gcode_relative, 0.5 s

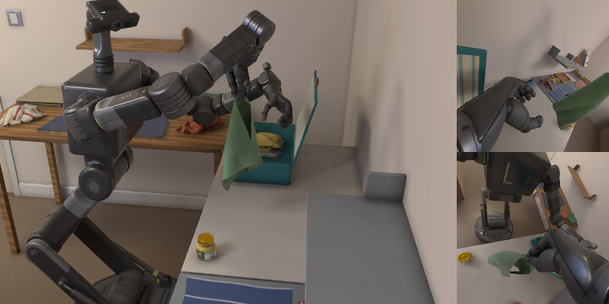R 458 -93 462, 13 -12 -98, -70 69 -18, 0, tips 13 43 124, 22 48 125, 4 53 126, -12 47 122, -28 49 110. L 548 128 300, -33 -84 -43, -93 37 0, 45, tips 15 -17 124, 21 -77 125, 4 -77 125, -13 -77 122, -28 -79 109. Base. Camera 648 -1471 951, -14 89 -44, 99 16 0

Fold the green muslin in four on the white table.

T1 G91 G1 X-5.1 Y4.2 Z-20.8 A-0.9 B-1.1 C8.2 S0.0
T2 G91 G1 X-6.2 Y3.6 Z-23.8 A-0.8 B0.7 C0.6 S44.7
